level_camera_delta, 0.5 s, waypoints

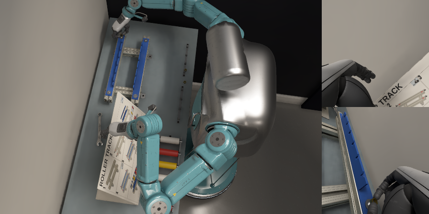R -147 1497 1096, 0 100 0, -84 0 -54, 2, tips 18 34 106, 18 58 107, 7 45 63. L -97 1223 439, 0 100 0, 99 0 -14, 96, tips 15 12 123, 21 -106 124, 4 -106 125. Base. Camera 2365, 4 91 42, 100 -4 0

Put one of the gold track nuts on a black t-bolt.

R500502500500500500498t500505497i501494497m500500500 L500500500 B500500500
